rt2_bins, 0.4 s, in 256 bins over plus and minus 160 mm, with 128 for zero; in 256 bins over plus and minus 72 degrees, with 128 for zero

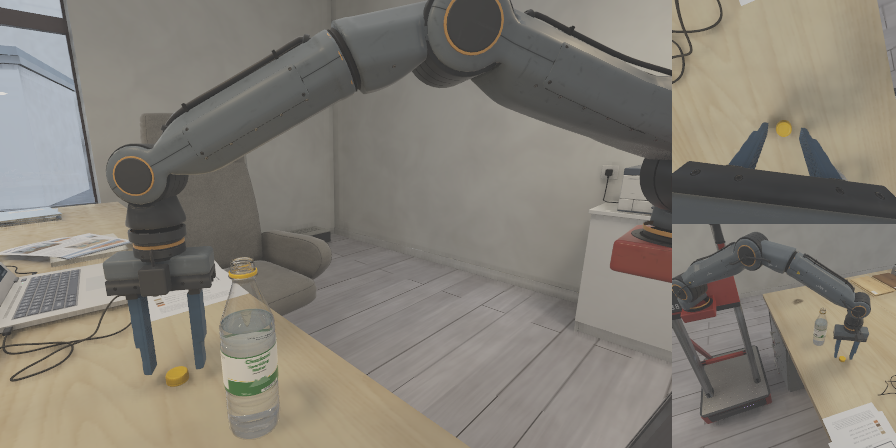R 530 620 33, 1 0 -100, -49 -87 0, 58. Camera 34 721 337, 75 -62 -22, -64 -77 -1

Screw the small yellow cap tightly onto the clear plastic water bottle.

0 128 128 116 129 129 129 139
